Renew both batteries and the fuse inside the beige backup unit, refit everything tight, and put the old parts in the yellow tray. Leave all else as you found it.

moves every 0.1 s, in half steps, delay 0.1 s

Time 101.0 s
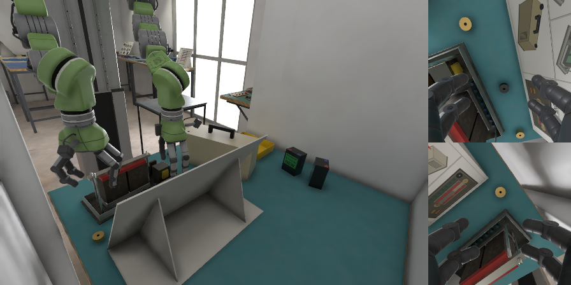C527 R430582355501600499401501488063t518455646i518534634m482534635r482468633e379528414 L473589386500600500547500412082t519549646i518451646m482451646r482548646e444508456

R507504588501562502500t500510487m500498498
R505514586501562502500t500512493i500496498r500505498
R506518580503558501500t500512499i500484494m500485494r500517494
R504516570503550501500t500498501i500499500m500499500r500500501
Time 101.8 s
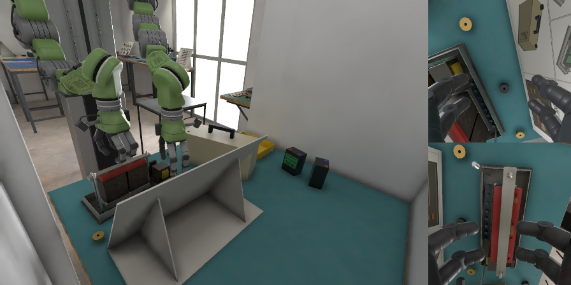C527 R432584385500600499419501559042t518470632i518527630m482528630r482472631e372537431 L473589386500600500547500412082t519549646i518451646m482451646r482548646e444508456

hold
R499498503500502500500
hold
hold
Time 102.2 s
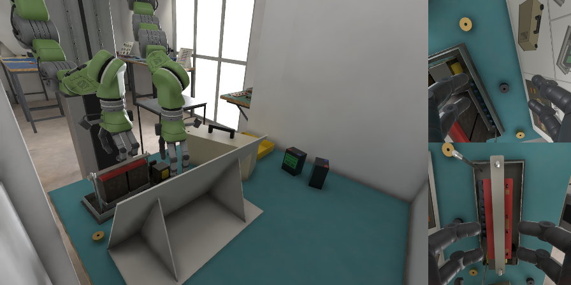C527 R432585387500600500423500564041t518471631i518528630m482529631r482471631e371537432 L473589386500600500547500412082t519549646i518451646m482451646r482548646e444508456

R499508503t500507500i500495500m500495500r500505500
R499518503
R501524502i500495500m500495500r500505500
R501526502i500495500m500495500r500505500
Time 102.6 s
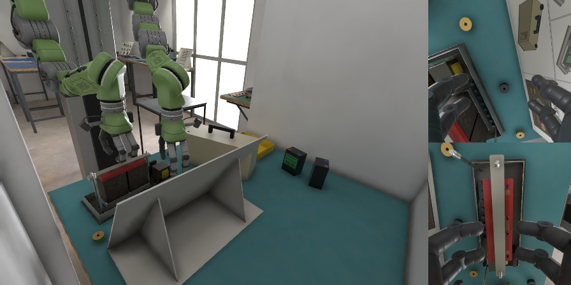C527 R432587387500600500423500564033t518476631i518525630m482526631r482474631e371538433 L473589386500600500547500412082t519549646i518451646m482451646r482548646e444508456

R501526502i500495500m500495500r500505500
R499526503t500501500i500495500m500495500r500505500
R499524503t500502500i500495500m500495500r500505500
R499520503t500503500i500495500m500495500r500505500
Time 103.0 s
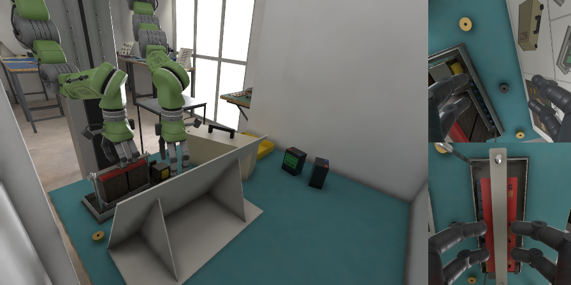C527 R433593387500600500423500564025t518478631i518520630m482520631r482480631e370539433 L473589386500600500547500412082t519549646i518451646m482451646r482548646e444508456

Rt500504500i500495500m500495500r500505500
R499502503t500504500i500495500m500495500r500505500
Rt500504500i500501500m500500499r500500499
Rt500504500i500501500m500501500r500500499
